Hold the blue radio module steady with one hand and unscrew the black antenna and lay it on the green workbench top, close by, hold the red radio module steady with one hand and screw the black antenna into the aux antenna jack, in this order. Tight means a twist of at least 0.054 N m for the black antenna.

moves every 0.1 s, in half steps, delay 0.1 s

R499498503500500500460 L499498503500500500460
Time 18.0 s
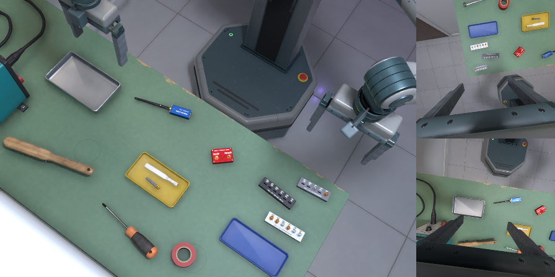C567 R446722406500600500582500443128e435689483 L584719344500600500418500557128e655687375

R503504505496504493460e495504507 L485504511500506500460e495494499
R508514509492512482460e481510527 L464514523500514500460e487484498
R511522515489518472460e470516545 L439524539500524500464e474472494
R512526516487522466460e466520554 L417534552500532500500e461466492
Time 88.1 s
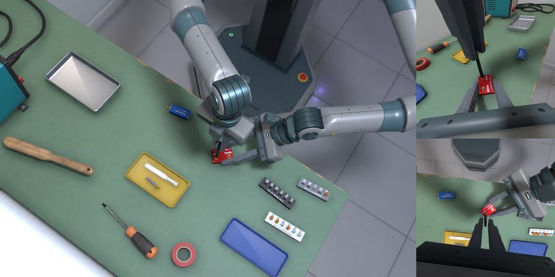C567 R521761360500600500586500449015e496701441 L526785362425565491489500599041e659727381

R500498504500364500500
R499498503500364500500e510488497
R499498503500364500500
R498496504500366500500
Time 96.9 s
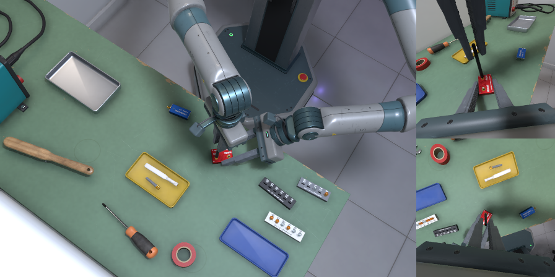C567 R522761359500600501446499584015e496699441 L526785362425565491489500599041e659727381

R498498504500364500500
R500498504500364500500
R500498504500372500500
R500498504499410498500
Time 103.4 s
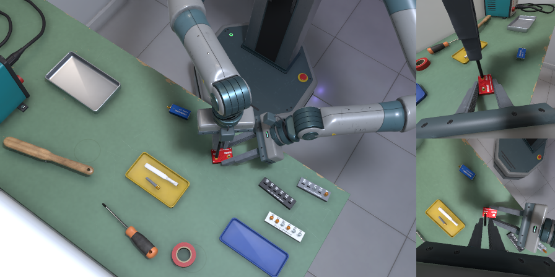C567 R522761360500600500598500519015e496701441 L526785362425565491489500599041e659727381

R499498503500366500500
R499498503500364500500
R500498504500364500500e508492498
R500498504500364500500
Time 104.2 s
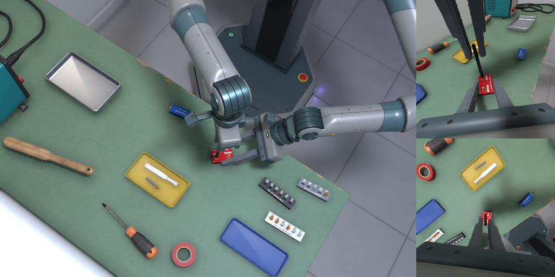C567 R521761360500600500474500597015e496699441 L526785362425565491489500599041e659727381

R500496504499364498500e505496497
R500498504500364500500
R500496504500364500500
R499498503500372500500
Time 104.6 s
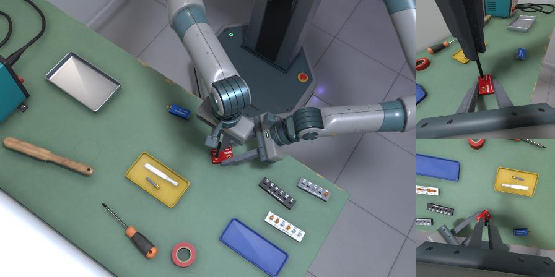C567 R521761360500600500412500547015e496698441 L526785362425565491489500599041e659727381

R499498503499410498500
hold
hold
R500498504500498500494
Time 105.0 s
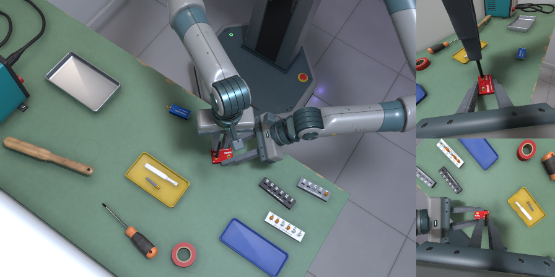C567 R521761359500600500401500489015e496698441 L526785362425565491489500599041e659727381

hold
R500496504500500500497
hold
R500498504500508500500e510492497
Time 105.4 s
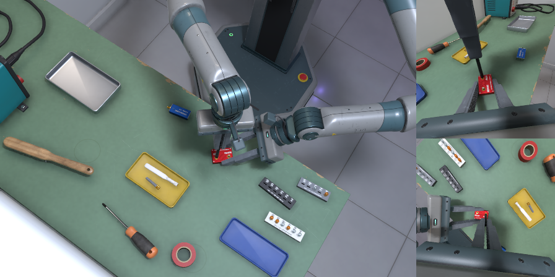C567 R521761359500600500401500488006e496698441 L526785362425565491489500599041e659727381

R500498504500546500500
R500498504500590500500
R500498504500620500500
R500498504500632500500
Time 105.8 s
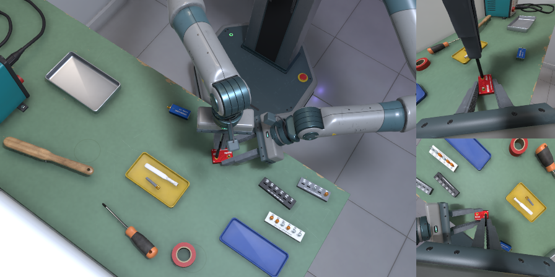C567 R521761359500600500401500512006e496698441 L526785362425565491489500599041e659727381

R500498504500634500500
R500498504500636500500e509502500
R500498504500636500500
R500498504500636500500
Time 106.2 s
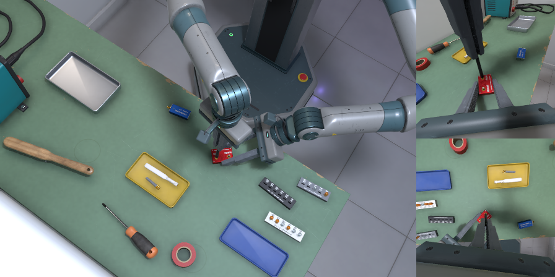C567 R521761359500600500440500580006e496699441 L526785362425565492489500599041e659727381

R500498504500636500500
R500498504500636500500e511504499
R500498504500636500500
R500498504500636500500
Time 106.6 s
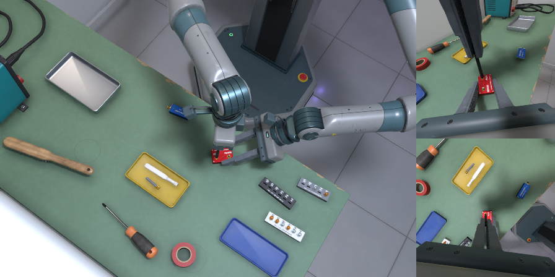C567 R521761359500600500518500598006e496699441 L526785362425565492489500599041e659727381

R500498504500636500500e511500499
R500498504500636500500
R500498504499636498500
R500498504499636498500
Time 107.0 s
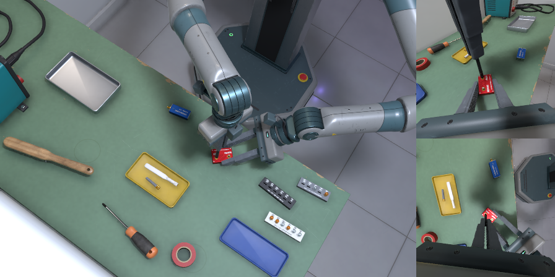C567 R521761359499600500584500554006e496699441 L526785362425565492489500599041e659727381

R500498504499636498500
R500498504500636500500e512502498
R500498504500636500500
R500496504500634500500
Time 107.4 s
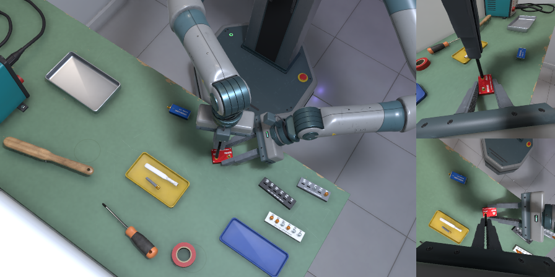C567 R521762359500600500597500475006e496701441 L526785362425566491489500599041e659727381

R500498504499634498500
R500498504499636498500
R500498504499636498500e508504498
R500496504500636500500
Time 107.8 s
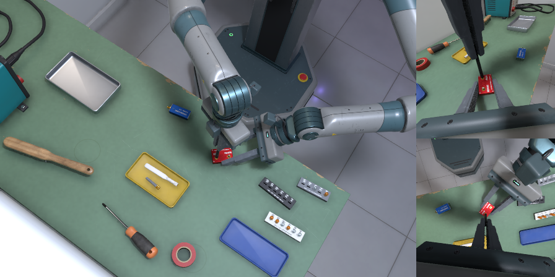C567 R521762359499600500557500418006e496702441 L526785362425565492489500599041e659727381

R500496504500636500500
R502498503500636500500
R500498504499636498500e508504498
R500498504499628498500
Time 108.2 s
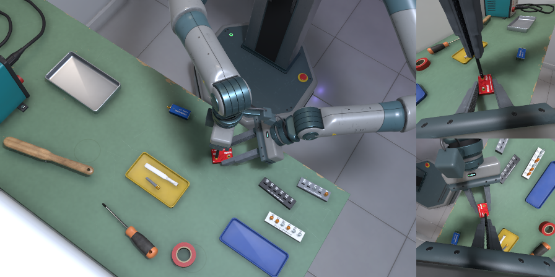C567 R521761359499600500468500405006e497703441 L526785362425565491489500599041e659727381

R500498504499590498500
R500498504500546500500
hold
hold
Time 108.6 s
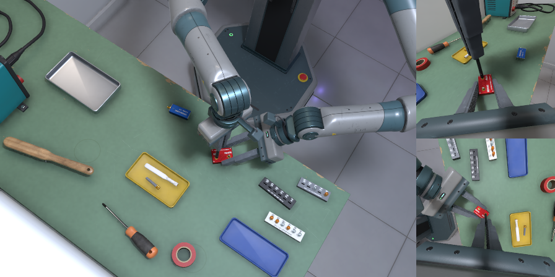C567 R521762359500600500421500439006e497703441 L526785362425566491489500599041e659727381

hold
R500496504499500498515
R500496504499500498509
hold
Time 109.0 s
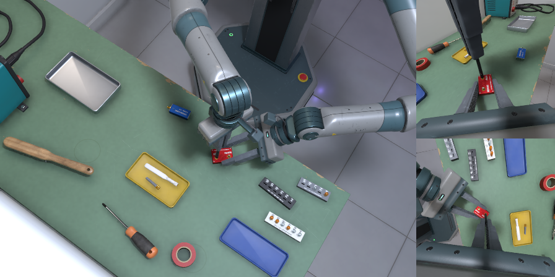C567 R522762359500600500420500440014e497703441 L526785362425565491489500599041e659727381

hold
R500498504500494500500
R500498504500456500500
R500498504500412500500
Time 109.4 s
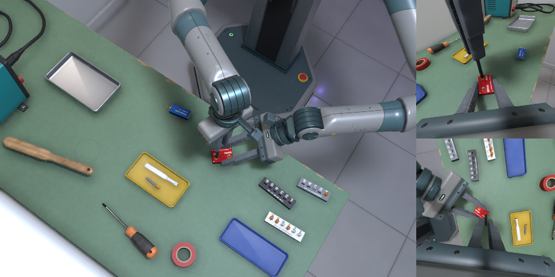C567 R522761359500600500420500439015e497704441 L526785362425565491489500599041e659727381

R499498503500380500500
R498498504500368500500e506492499
R498498504500366500500
R499498505500366500500
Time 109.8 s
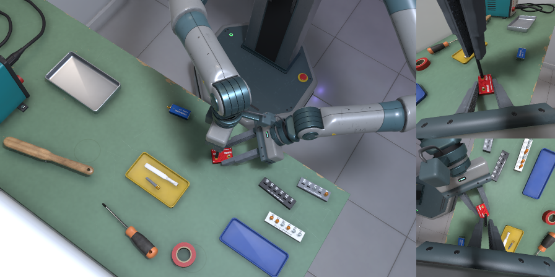C567 R522761359500600500470500405015e497703441 L526785362425565491489500599041e659727381

R500498504500366500500e504490500
R500496504500366500500
R499496503500366500500
R500496504500366500500
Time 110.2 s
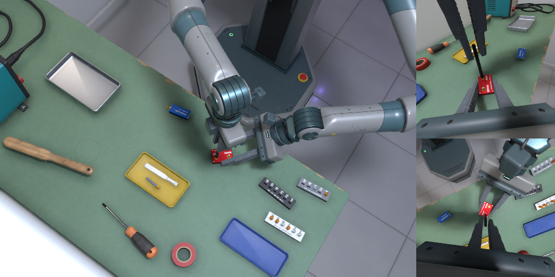C567 R521762360500600500539500408015e496702441 L526785362425565491489500599041e659727381

R500498504500364500500
R500498504500364500500e506492499
R500498504500366500500
R499498503500374500500
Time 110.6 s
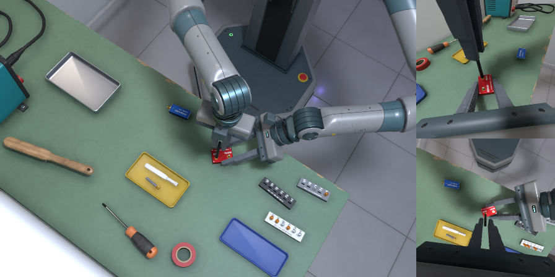C567 R522761360500600500597500476015e496701441 L526785362425565491489500599041e659727381

R499498503500412500500
R499498503500454500500
hold
R500498504500496500494
